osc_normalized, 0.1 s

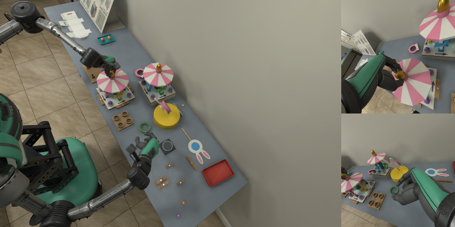R 519 -290 189, -2 79 -61, 100 2 -1, 12, tips 15 27 124, 15 66 125, 6 44 74, -10 40 66, -21 39 60. L 545 98 186, -1 0 -100, -72 -69 1, 18, tips 15 -30 124, 24 -64 125, 6 -63 125, -10 -42 56, -22 -42 51. Base. Camera 374 -568 950, 36 36 -86, 84 -53 13

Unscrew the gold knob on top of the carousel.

[0.000, 0.000, 0.000, 0.000, 0.000, 0.000, 0.75, 0.000, 0.000, 0.000, 0.000, 0.000, 0.000, 0.000, 0.000, 0.000, 0.000, 0.000, 0.000, 0.000, 0.000, 0.000, 0.001, 0.001, 0.003, -0.003, 0.002, 0.077, 0.91, -0.015, 0.066, 0.022, 0.006, -0.034, 0.012, 0.001, -0.030, 0.016, 0.000, 0.000, 0.000, 0.000, 0.000, 0.000, 0.000, 0.000, 0.000]
